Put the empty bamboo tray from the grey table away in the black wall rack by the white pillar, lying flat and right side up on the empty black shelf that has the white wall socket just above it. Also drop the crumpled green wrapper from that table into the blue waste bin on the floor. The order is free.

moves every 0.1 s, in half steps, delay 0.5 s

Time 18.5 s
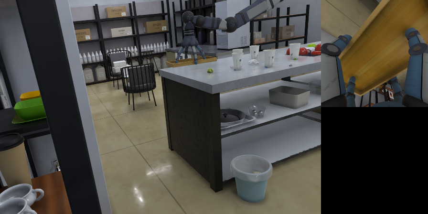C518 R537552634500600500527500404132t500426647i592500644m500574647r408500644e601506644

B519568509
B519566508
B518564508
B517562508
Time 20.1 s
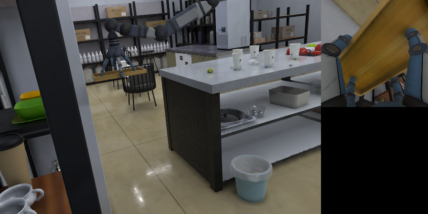C518 R433552591500600500536500407132t500426647i592500644m500574647r408500644e496506607

B504512502
B502507501
hold
hold
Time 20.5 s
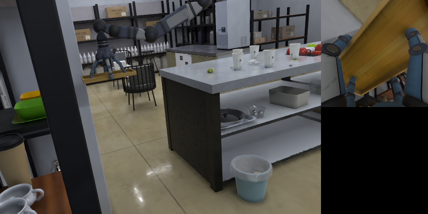C518 R421552585500600500537500407132t500426647i592500644m500574647r408500644e483506602

hold
hold
hold
R500506500e500508500
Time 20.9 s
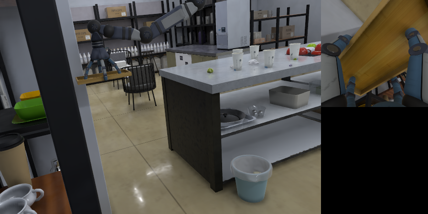C518 R415552583500600500537500407132t500426647i592500644m500574647r408500644e478506600

R500520500e500520500
R500534500e500534500
R500544500e500542500
R500552500e502546500
R500546500e500542500
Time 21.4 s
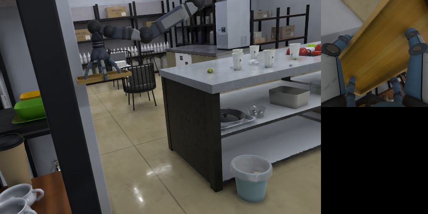C518 R416552583500600500537500407132t500426647i592500644m500574647r408500644e478506600

R500540500e500540500
R500538500e500540500
R500540500e500540500
R500538500e500540500
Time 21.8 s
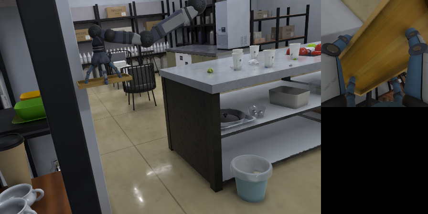C518 R416559583500600500537500407132t500426647i592500644m500574647r408500644e478512600

R500538500e500540500
R500538500e500538500
R500536500e500536500
R498532500e498536500
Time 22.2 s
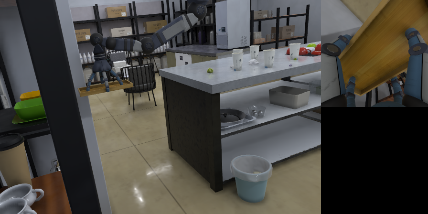C518 R416569583500600500537500407132t500426647i592500644m500574647r408500644e478521600

R498528500e498536500
R500518500e498528500
hold
hold
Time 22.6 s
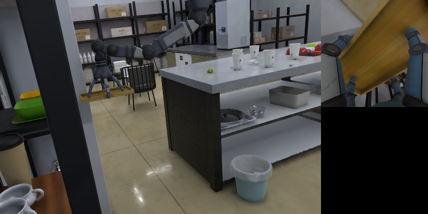C518 R416577583500600500537500407132t500426647i592500644m500574647r408500644e479530600

hold
hold
hold
B501505500
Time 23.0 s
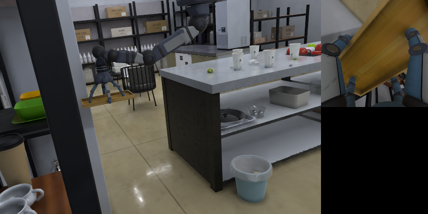C518 R416583583500600500537500407132t500426647i592500644m500574647r408500644e478537600

B503515500
B505528500
B507539500
B508548500
B510556500
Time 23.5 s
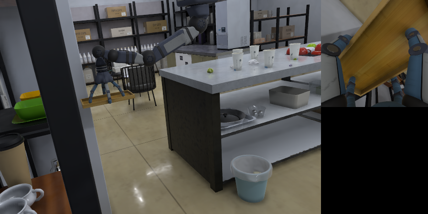C518 R416583583500600500537500407132t500426647i592500644m500574647r408500644e478537600

B511562500
B512565500
B511565500
B511564500
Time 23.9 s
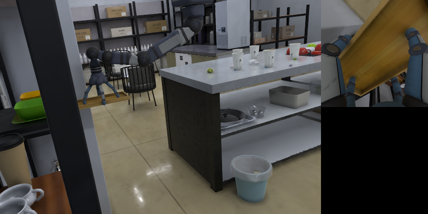C518 R406583578500600500537500407132t500426647i592500644m500574647r408500644e469538595

B511561500
B510555500
B508547500
B506537500
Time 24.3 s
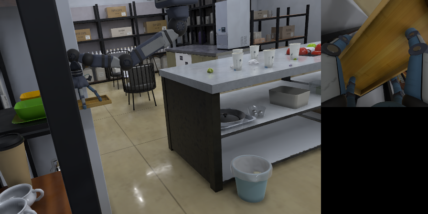C518 R382583567500600500537500407132t500426647i592500644m500574647r408500644e445537584

B505526500
B503515500
hold
hold
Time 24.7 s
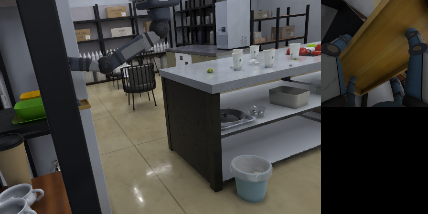C518 R358583556500600500537500407132t500426647i592500644m500574647r408500644e421537573

hold
hold
hold
hold
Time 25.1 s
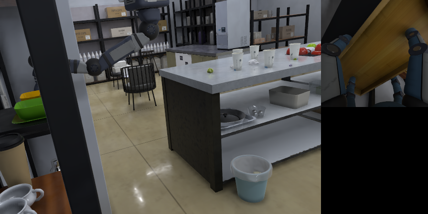C518 R347583550500600500537500407132t500426647i592500644m500574647r408500644e410537567

R492508496
R482518494500502500500
R478526492
R478530492
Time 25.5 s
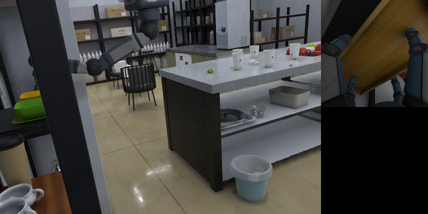C518 R347583551500600500537500407132t500426647i592500644m500574647r408500644e410537568

R486530494
R492526496
R498522498m499460499
R498514500
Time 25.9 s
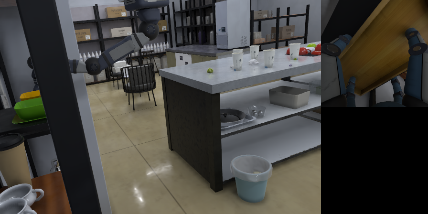C518 R346585550500600500537500407132t500426647i592500644m500574647r408500644e409535567

R498508500
hold
hold
R500502500t500520501i498500501m499470501r502500501
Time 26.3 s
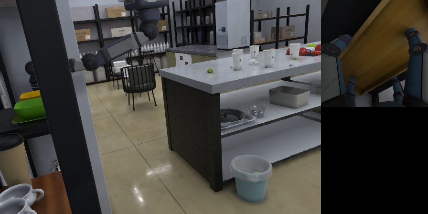C518 R343592549500600500537500407132t500426647i592500644m500574647r408500644e407530566

R500498500t500507501i499500500m500490502r501500500
R500488500t500499500i500501500m500501500r500500501
R500476500i500500501r500500501
R500462500t500499500i500500501m500501500r501500500
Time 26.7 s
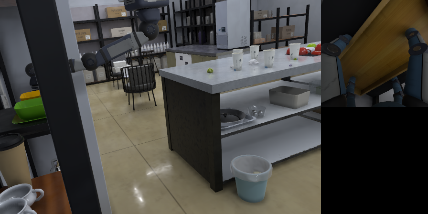C518 R342593548500600500536500407132t500426647i592500644m500574647r408500644e407530566

R500454500i500499500r501500500
R500454500t500497500i503500498m500503500r496500497
R500458500t500493500i512500493m500507500r487500493
R500464500t500492500i516500491m500508500r486500492
R502472500t500494500i516500490m500506500r484500490
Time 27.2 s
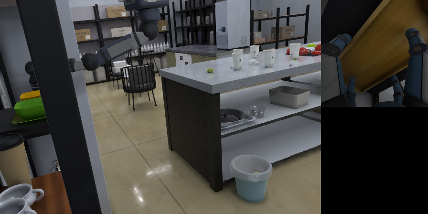C518 R342590548500600500536500407137t500423647i593500644m500576647r408500644e407530566

R502484500i511500491r488500491
Rm500501500r491500493
R500500500i504500496
Ri502500498r497500498
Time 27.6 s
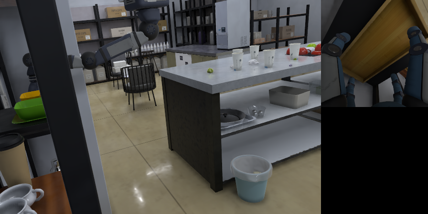C518 R342581548499600500536500407146t500419647i599500641m500581647r402500641e406528566

Ri504500497
Ri501500500r503500503
Ri492500506r513500510
Ri482500511r522500514
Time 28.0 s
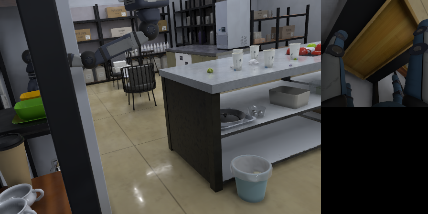C518 R342578548500600500537500407150t500414647i610500634m500586647r388500631e406527566

Ri478500512r525500514
hold
Ri491500504
hold
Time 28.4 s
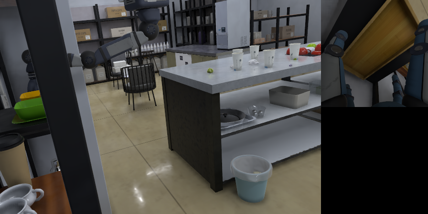C518 R342578548500600500537500407150t500415647i610500633m500586647r387500631e406527566

hold
B500499500
B499494500
B496484500
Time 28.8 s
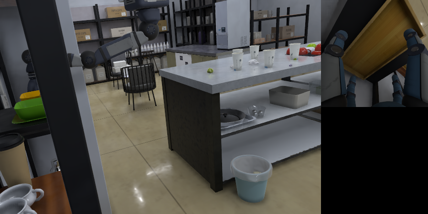C518 R342578548500600500537500407150t500414647i588500646m500586647r412500645e406527566

B494473500
R504502502 B491463500
B489454500
B488446500
B487440500
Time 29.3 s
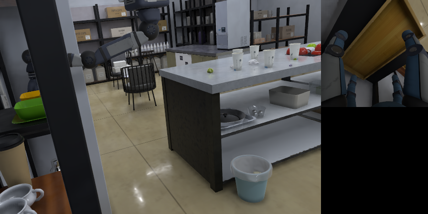C518 R343578549500600500537500407150t500415647i586500647m500586647r413500646e407527566

B485436500
B485434500
B485434500
B486436500
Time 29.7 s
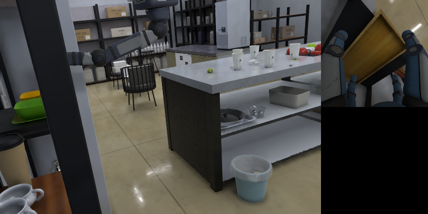C518 R357578554500600500537500407150t500415647i586500647m500586647r413500646e420527572

B486440500
B488446500
B489454500
B492463500
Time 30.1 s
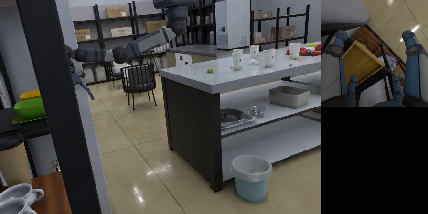C518 R382578565500600500537500407150t500415647i586500647m500586647r413500646e446527583

B494473500
B496484500
hold
B501495495
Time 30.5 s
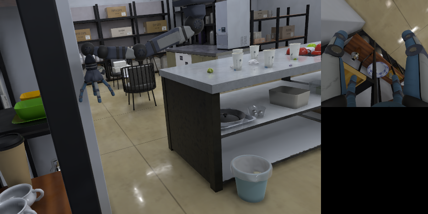C518 R407578575500600500537500407150t500415647i586500647m500586647r413500646e471527593

B502489486
B502481476
B503473467
B503466459
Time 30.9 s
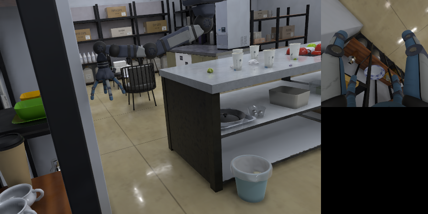C518 R419578581500600500536500407150t500415647i586500647m500586647r414500646e482527598

B504459452
B504454445
B504449438
B504444432
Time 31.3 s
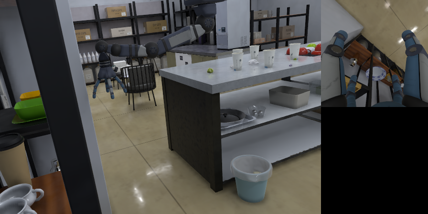C518 R420578588500600500533500406150t500415647i586500647m500586647r414500646e485527604

B504440427
B504437423
B504434420
B504432418
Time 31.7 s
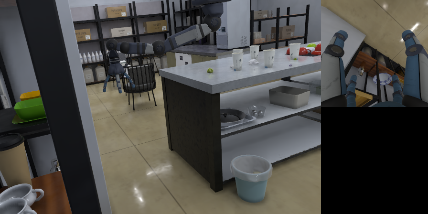C518 R430578618500600500520500402150t500415647i586500647m500586647r413500646e496527625

B504431416
B504432416
B504432417
B503434419
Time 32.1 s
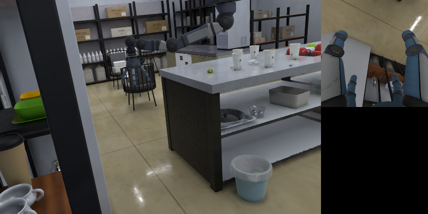C518 R453578662500600500498500400150t500415647i586500647m500586647r413500646e519527653

B503436422
B504439426
B504443430
B504447436
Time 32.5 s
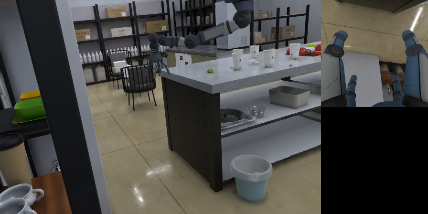C518 R491578704500600500474500404150t500415647i586500647m500586647r414500646e552527680

B504453442
B504459449
B503465457
B503471465
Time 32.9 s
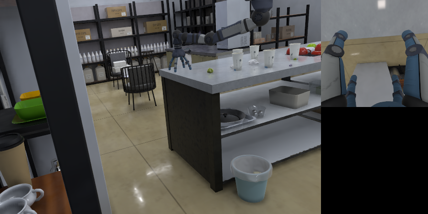C518 R534578734500600500452500412150t500415647i586500647m500586647r414500646e589527696

B503478473
B502486482
B501493492
hold
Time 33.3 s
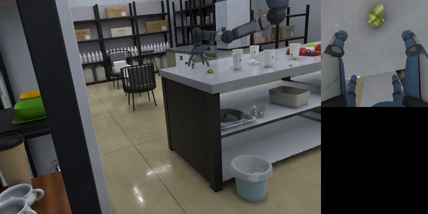C518 R571578749500600500437500422150t500415647i586500647m500586647r414500646e618527703

hold
hold
hold
hold
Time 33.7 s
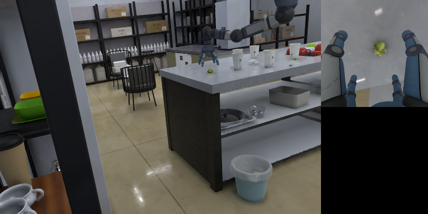C518 R590578755500600500431500428150t500415647i586500647m500586647r414500646e633527704

E500508
E500524
E500535
E500531
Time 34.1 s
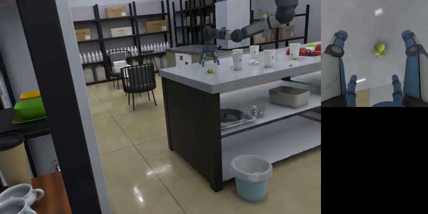C518 R590578755500600500431500428150t500415647i586500647m500586647r414500646e633527704

hold
hold
hold
hold
hold
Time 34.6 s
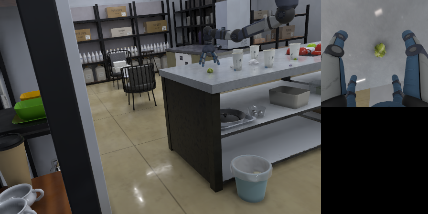C518 R590578755500600500431500428150t500415647i586500647m500586647r414500646e633527704

hold
R502502492500506500500i499500500m500499500r502500501
R501502483500510500500t500504500i495500500m500496500r506500501
R503504479500512500500t500507500i492500500m500492500r509500501
R501504483500510500500t500510500i490500500m500490500r511500500
R502502490498506499500t500510499i490500499m500490499r510500499
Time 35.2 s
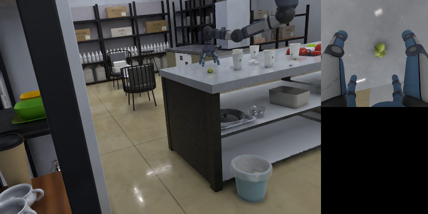C518 R590578755500600500431500428150t500415647i586500647m500586647r414500646e633527704

Rt500508499i490500499m500490499r510500499
Rt500506499i490500499m500490499r510500499
Rt500505500i489500500m500489500r510500500
Rt500506500i489500500m500489500r511500500
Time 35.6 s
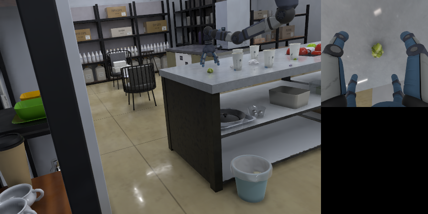C518 R591578752500600500427500432147t500418647i581500647m500582647r419500647e633531702

R500502500t500507500i488500500m500488500r511500500
R500514500t500508500i488500500m500488500r512500500
R501530498t500508500i488500500m500488500r512500500
R501540498t500509500i488500500m500488500r512500500
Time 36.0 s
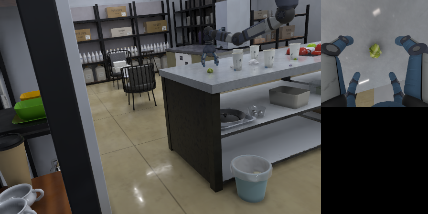C518 R591578751500600500425500434123t500429646i569500646m500569646r432500647e634533702

R502544496t500509500i489500500m500489500r511500500
R499538497t500509500i495500500m500495500r505500500
R500534500t500509500i495500500m500495500r505500500
R500526500t500510500
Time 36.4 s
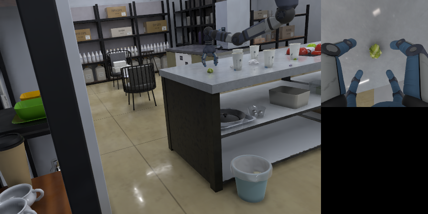C518 R591579751500600500425500434102t500437646i556500646m500555646r444500646e634533702

R500518500t500502500i496500500m500496500r504500500
R500510500t500508499i486500497m500486497r514500497
Rt500502500i499500500m500499500r501500500
Rt500503500i498500500m500498500r502500500
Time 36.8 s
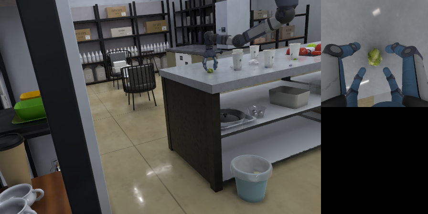C518 R591588750500600499425500434079t500448647i543500646m500543647r457500647e634536701

Rt500501500i507500501m500507501r493500501
Rt500501500
hold
hold
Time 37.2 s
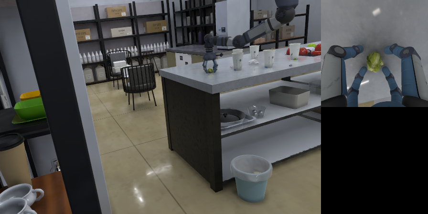C518 R591592750500600499425500434067t500455646i538500646m500538646r462500646e635537700

R498500499
hold
hold
hold
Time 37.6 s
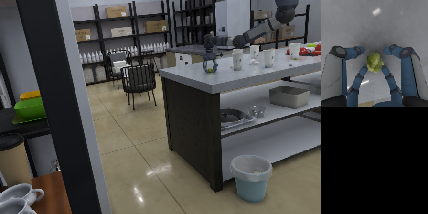C518 R591592750500600500425500434064t500459646i539500646m500539646r461500646e635537700

Rt500501500m500499500r501500500
Rt500504500i496500500m500496500r504500500
Rt500508500i493500500m500492500r508500500
Rt500510500i489500500m500490500r510500500
Rt500511500i489500500m500489500r511500500
Rt500511500i489500500m500489500r511500500
Rt500511500i489500500m500489500r511500500
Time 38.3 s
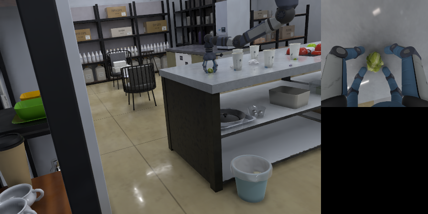C518 R591592750500600500425500434065t500459646i541500646m500541646r459500646e635537700

Rt500511500i489500500m500488500r512500500
Rt500511500i488500500m500488500r512500500
Rt500505500i489500500m500494500r505500500
Rt500506499i494500499m500494499r506500499
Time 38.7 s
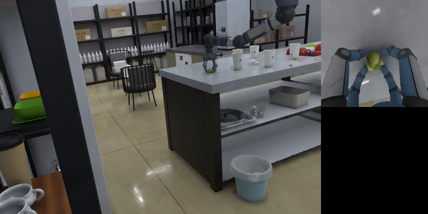C518 R591592750500600500425500434046t500470646i532500646m500531646r468500646e635537700

Rt500503499
Rt500506497i493500496m500490496r510500496
Rt500509495i488500493m500486493r514500493
Rt500500501i499500501m500499501r501500501
